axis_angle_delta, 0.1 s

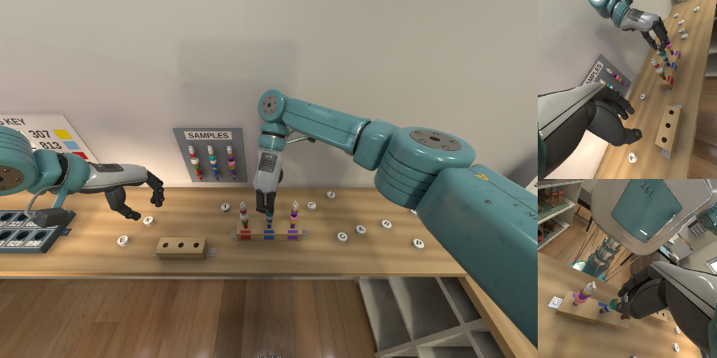R 456 -2 141, 0 0 -100, -95 32 0, 9, tips 15 35 125, 24 59 126, 6 59 126. L 410 264 188, 0 0 -100, -82 58 0, 30, tips 15 -24 125, 24 -69 125, 6 -69 125. Base. Head 0 45. Camera 135 0 548, 71 0 -71, 0 -100 0

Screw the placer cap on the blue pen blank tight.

right position: 0.0 0.0 -0.1; rotation: 0.00 0.00 -1.00 7.0; gripper: 0.0; thumb: 0.0 0.9 -0.3; index: -0.1 -0.5 -0.2; middle: 0.0 -0.4 -0.2
left position: 0.0 0.0 0.0; gripper: 3.0; thumb: 0.0 0.0 0.0; index: 0.0 0.1 0.0; middle: 0.0 0.0 0.0
base: 0.0 0.0 0.0
